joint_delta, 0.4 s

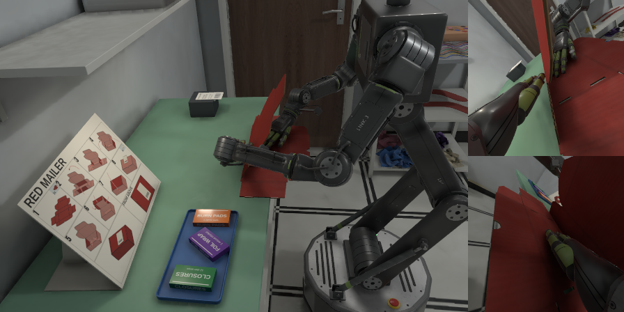R joints 3 36 -40 113 39 -39 -14, 361 -63 782, 17 21 -96, 57 78 27, 30, tips 56 104 74, 26 144 97, 5 154 101, -18 144 98, -39 122 87. L joints 32 27 -30 76 85 -76 -72, 483 120 829, 1 -26 -97, -6 96 -26, 28, tips 54 -105 73, 27 -144 97, 4 -153 102, -18 -145 97, -39 -121 88. Torso joints 462. Base. Camera 308 1133 1517, 16 -83 -53, -99 -13 -8

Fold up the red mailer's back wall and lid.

R508493495491493468508485t500500500i500499501m499487513r500496504l500502496 L483504499510495510495503t505503502m501500501r500500500l499498497 B500500500
